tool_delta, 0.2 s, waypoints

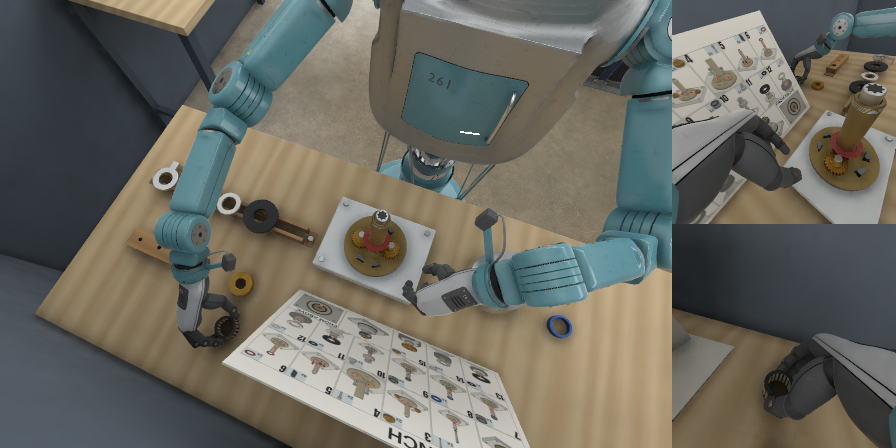R -250 703 51, 39 89 -25, -54 0 -84, 38, tips 15 20 124, 22 72 126, 4 73 125. L 125 602 127, -15 87 47, 77 -20 61, 14, tips 15 -26 125, 16 -67 126, 6 -44 74. Base. Camera 725, -3 93 36, 100 4 0

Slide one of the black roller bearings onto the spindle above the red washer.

R500500500500500500485t501516496i499489497m500493499 L500500500500500500501t500500500i500500500m500500500 B500500500
